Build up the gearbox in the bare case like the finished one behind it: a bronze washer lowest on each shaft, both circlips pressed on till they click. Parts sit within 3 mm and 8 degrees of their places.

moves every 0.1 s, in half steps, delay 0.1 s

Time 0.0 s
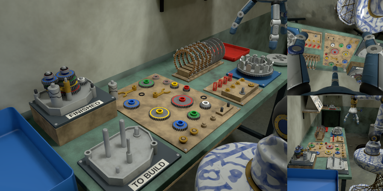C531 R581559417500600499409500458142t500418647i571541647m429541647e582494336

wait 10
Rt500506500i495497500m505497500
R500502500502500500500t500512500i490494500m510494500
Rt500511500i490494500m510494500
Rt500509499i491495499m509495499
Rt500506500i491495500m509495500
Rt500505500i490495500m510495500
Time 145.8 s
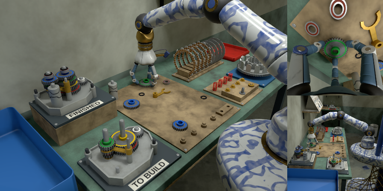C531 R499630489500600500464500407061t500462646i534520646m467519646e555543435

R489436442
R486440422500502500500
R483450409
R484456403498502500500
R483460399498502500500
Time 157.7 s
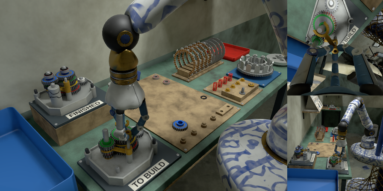C531 R488605370500600500571500430012t500487646i512507646m487507645e558504389

hold
hold
hold
R502518500
R502532498
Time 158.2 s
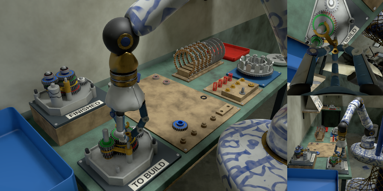C531 R488606369499600500571500430012t500487646i512507646m487507645e557504389

R500526500500494500500
R500512500500486500500
R500504500500484500500
R500500500500486500500
R500500500500498500500
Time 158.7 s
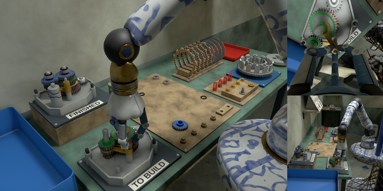C531 R488611369500600500577500437012t500487646i512505645m486507646e555506391

R500500500500514500500i479492487m523487485
R500500500500522500500
R500500500500524500500
R502500500500522500500i478494487m522485485
R502498500500520500500
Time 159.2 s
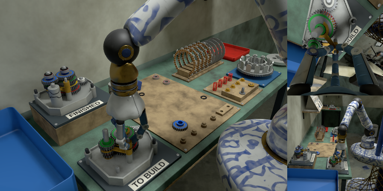C531 R488612369500600500567500426011t500488646i513503645m487508646e554506390

R502500500500506500500
R500500500500490500500i476496487m520483484
R500502500502482500500
R502502500502482500500
R502504500i477497487
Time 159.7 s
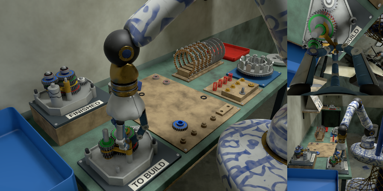C531 R488612369500600501570501429011t500488646i512504645m486508646e554506390

hold
R500502500500502500500
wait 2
Rt500513493i484494491m517487489
R502498500t500504498i494499498m506495497
R502496500t500499500i500501500m499500500
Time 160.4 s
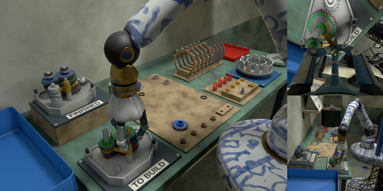C531 R488612369499600501571501430011t500488645i512504645m486508646e554506390

R500492500t500499500i501501500m499501500
R500476500t500499500i501501500m499501500
R502462500t500501499i499500499m501499499
R507458505t500497500i502502500m498501500
R514464516t500490501i508506501m493504500
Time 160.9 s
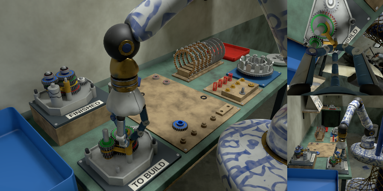C531 R488608369499600501571501430015t500486646i514505645m484509646e557505389

R532478536t500484501i513510501m488507500
R551494557t500481500i516511501m485509500
R564508569t500485500i513509500m488507500
R569518573
R569526573i504503500
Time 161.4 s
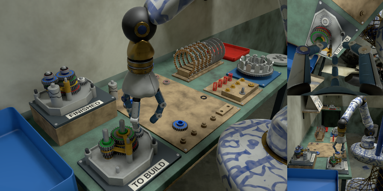C531 R499604381499600500571501430052t500466646i529516646m470517646e569499389

R569530573
R567536573
R565540573
R564544571
R560548564
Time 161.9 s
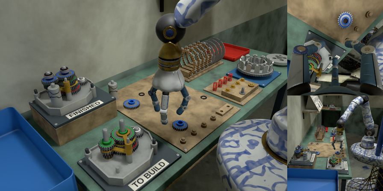C531 R517613402499600500571500430060t500462647i532519646m467519646e578497390

R546550548
R528544532
R514526516
R505508505
hold
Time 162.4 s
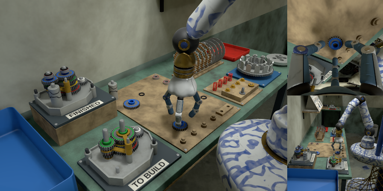C531 R527624413499600500571500430060t500462647i532519646m467519646e578499398

hold
R498512500
R498526500
R498530500
R500526500t500503500i498499500m502499500
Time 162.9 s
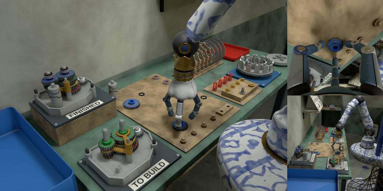C531 R527627413500600500571500430060t500462647i532519646m467519646e576501400

R500520498t500505500i496498500m504498500
R500514500t500505500
R500508500t500505500i496498500m504498500
Rt500505500i496498500m504498500
Rt500505500i497498500m504498500
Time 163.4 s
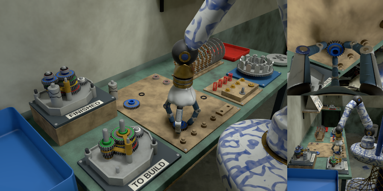C531 R527632413500600500571500430051t500468647i529517646m470517646e573503403

Rt500499500i497498500m504498500
Rt500501500i500499500m501500500
Rt500507498i493496498m507496498
Rt500513496i486492495m514492495
Rt500515494i482489492m518489492
R500496500
R498476500i483490493m517490493
R495450495500504500500t500513495
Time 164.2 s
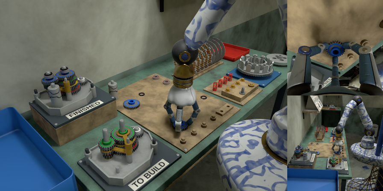C531 R527631413500600500571500430043t500472646i526516646m474515646e573503403

R478430483500514500500
R457420470500526500500
R439424458498538500500
R428432450498546500500
R422442448498550500500
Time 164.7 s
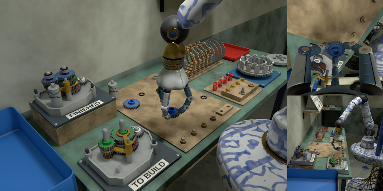C531 R517613406500600500553500415043t500472646i526516646m474515646e578497391

R420450444498552500500
R419458443500552500500
R415462443500552502500
R413468441498550502500
R415474441498550502500
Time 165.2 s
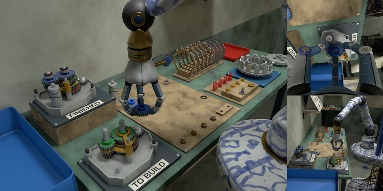C531 R494600390500600501506501400043t500472646i526516646m474515646e568500389

R415482443500550502500
R418492445500546502500
R439508458500534502500
R463520473500522502500
R483514488500512502500
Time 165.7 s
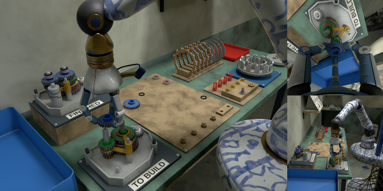C531 R474599376500600501467501406043t500472646i526516646m474515646e551508387

hold
hold
hold
R502508502
R499516504
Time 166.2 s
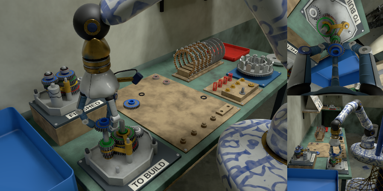C531 R473600375500600501464500407043t500472646i526516646m474515646e549509387

R500516502
R500520500
R500536500
R500550502
R500538502
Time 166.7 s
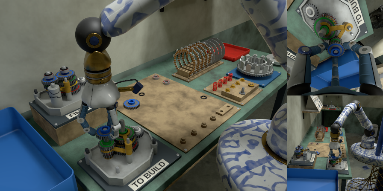C531 R473608375500600501464500407043t500472646i526516646m474515646e546511388

R502518500
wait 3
Rt500507498i491495497m509495497
R500498500t500499500i499500500m501500500
R500496500i501500500m499500500
R500492500t500499500i501501500m499501500
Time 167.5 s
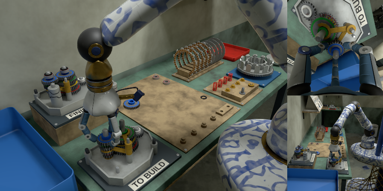C531 R473612375500600501464500407046t500471646i527517646m473516646e545512388

R500476500t500498500i502501500m499501500
R502458502t500500499i499500500m501500500
R503452506t500493500i505502500m495502500
R504454519t500488500i510505500m490505500
R508462547t500488500
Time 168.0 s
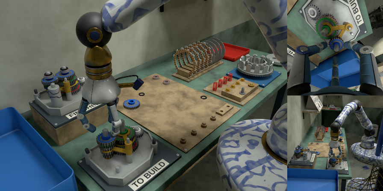C531 R473603376499600501464500407052t500466646i530518646m471517646e548510388

R512472576t500492500i506503500
R518478593
R519482601
R521488605
R521494605m499500500
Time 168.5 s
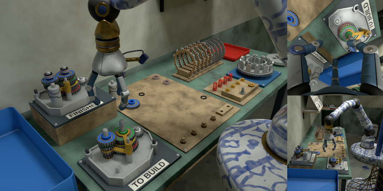C531 R477596399499600500464500407071t500456646i537522646m463522646e554508394

R519500605
R519508603
R519518603e500518534
R519528601
R516542593
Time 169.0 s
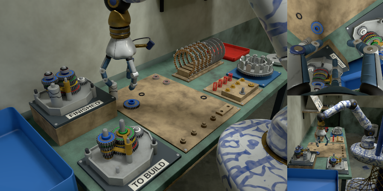C531 R482599428500600500464500407071t500456646i538522646m462522646e556511404

R515558585
R514576568
R510586550
R504580529
R502564512
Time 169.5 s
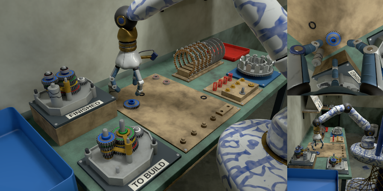C531 R485618447500600500464499407071t500456646i538522646m462522646e553521416

R502536502
hold
hold
hold
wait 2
R500514500
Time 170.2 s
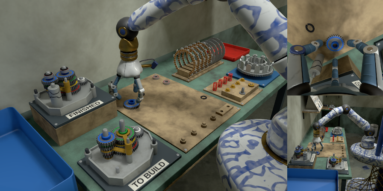C531 R485624448499600500464500407071t500456646i538522646m462522646e552524418

R500528500
R500530500500500498500
R500526500t500502500i498499500m502499500
R500520502t500505500i496498500m504498500
R502516502
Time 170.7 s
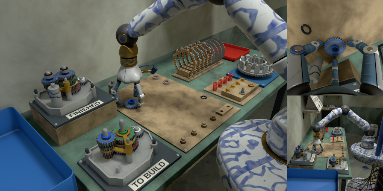C531 R485630448500600500464500407071t500456646i537522646m462521646e550527420

R502508500t500504500i496498500m504498500
Rt500504500i496498500m504498500
Rt500504500m504498500
Rt500504500i497498500m504498500
Rt500499500i497498500m501500500
Rt500502500i498498500m503498500
Rt500508498i491494498m510494497
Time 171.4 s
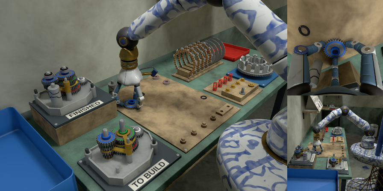C531 R485632448500600500464500407057t500464646i532518646m469518646e549528420

Rt500514496i484491495m516490494
Rt500515496i482490494m518489494
hold
R500496500m517490494
R500476500i483490494
R500450498
R500424486
R498406471500502500500
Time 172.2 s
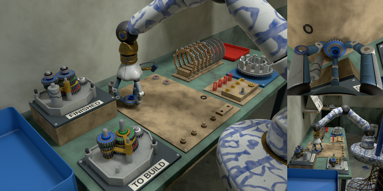C531 R485625448500600500464500407055t500465646i531518646m469518646e551525419

R498406451500504500500
R498418433500504500500
R496434419498504500500
R494448406498504500500
R494462402500506500500
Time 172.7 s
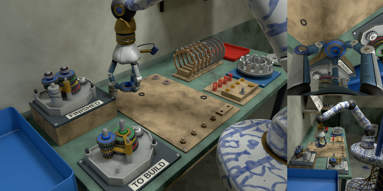C531 R484603431500600501461500408055t500465646i531518646m469518646e557513408

R495472397
R495480395498504500500
R493488394498504500500
R493496394498504500500
R495502397498504500500
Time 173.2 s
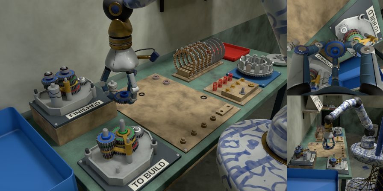C531 R483598402499600501457501410055t500465646i531518646m469518646e559505394

R497506413498504500500
R498510435
R496506465
hold
hold
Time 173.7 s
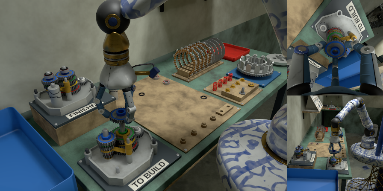C531 R483600384500600500455500411055t500465646i531518646m469518646e557504388

hold
R502506500
R502514500
R500516500
R500518500
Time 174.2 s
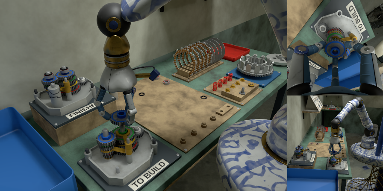C531 R483602384500600500455500411055t500465646i531518646m469518646e557505388

R500536500
R500550500
R500538500
R502516500
Rm516489494
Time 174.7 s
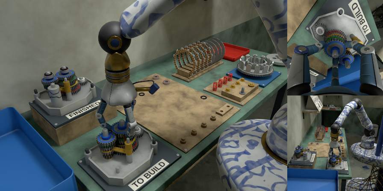C531 R483612384500600500455500411055t500465646i531518646m469518646e553507390

hold
hold
Rt500507498i491495498m509494498
Rt500501500i500499500m501500500
R500496502t500499500i501500500m499501500
R500492500t500498500i501501500m499501500
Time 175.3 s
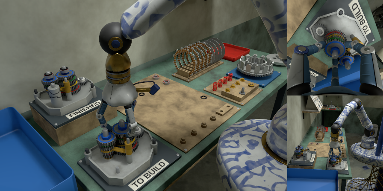C531 R483612384500600500455500411057t500464646i531519646m468518647e553507390

R500476500t500498500i501501500m499501500
R500458500t500497500i502501500m498501500
R499452508t500496500i503501500m497502500
R497454520500498500500i503501500m497501500
R492460547500494498500
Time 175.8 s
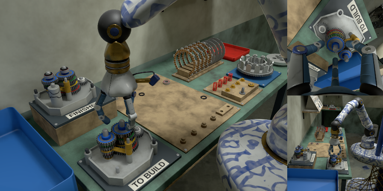C531 R483604385499600500455500411063t500460646i534520646m466520647e556505389

R484464575500490498500t500503500i498499500m502498500
R482470594500484500500t500509500i492496500m508495500
R481474602500480500500t500501500i498499500m502499500
R481476602502478500500t500506499i492495498m508495498
R481482604502476500500t500503500i498498500m503499500
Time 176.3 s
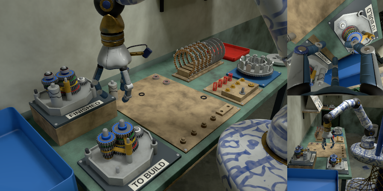C531 R478594406500600500466500406055t500464646i531518646m469517647e556508397

R481486604502478500500i497498500m504498500
R478492606502478500500t500503501i498499501
R478500606502478500500t500504499i494497499m506496499
R481510604502478500500t500501500i499500500m501500500
R481524602500478500500t500504499i496498499m504498499
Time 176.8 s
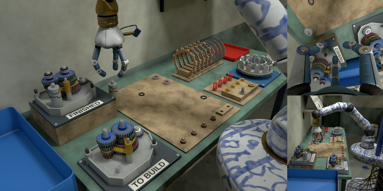C531 R472591435500600500487500401045t500469646i526515646m474515646e549519410

R480538596502478502500t500500501i502501501m498501501
R484558581502478502500
R488574563502480500500i502501501
R491574539502486500500
R494564517502492500500
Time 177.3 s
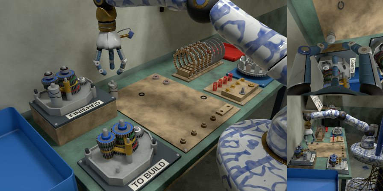C531 R467604459500600499508499400044t500470647i526515646m474515647e539541421

R498536504
R498512500
hold
hold
R498514500
